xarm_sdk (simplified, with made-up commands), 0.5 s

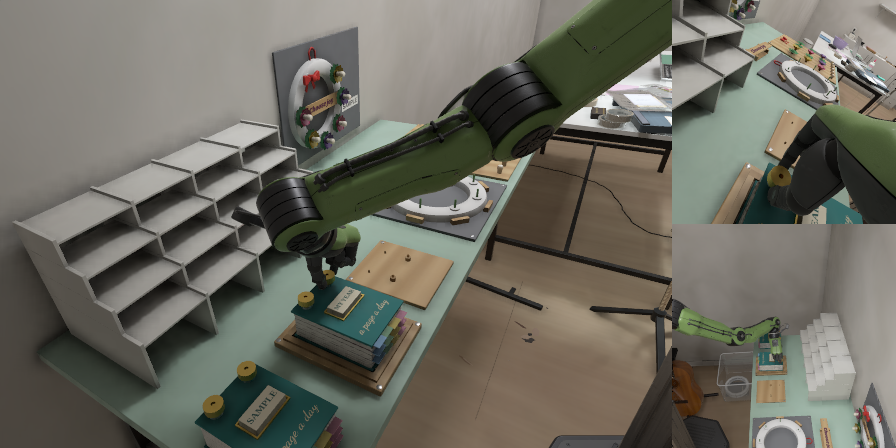R 371 -553 79, -3 -12 -99, -96 -26 6, 9, tips 15 30 124, 16 64 125, 7 44 63, -10 43 56. Base. Camera 719 -131 518, -56 -64 -53, -73 68 -5
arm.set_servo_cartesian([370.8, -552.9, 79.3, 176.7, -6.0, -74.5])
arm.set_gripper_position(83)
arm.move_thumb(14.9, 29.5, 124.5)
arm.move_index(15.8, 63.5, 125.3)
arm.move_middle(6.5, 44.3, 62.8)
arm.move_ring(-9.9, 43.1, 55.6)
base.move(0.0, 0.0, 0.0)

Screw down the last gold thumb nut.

arm.set_servo_cartesian([369.4, -553.9, 80.0, 177.1, 1.6, -51.0])
arm.set_gripper_position(126)
arm.move_thumb(15.0, 25.7, 124.6)
arm.move_index(15.9, 67.9, 125.7)
arm.move_middle(6.5, 44.5, 62.9)
arm.move_ring(-9.9, 42.4, 56.1)
base.move(-0.1, 0.0, 0.0)
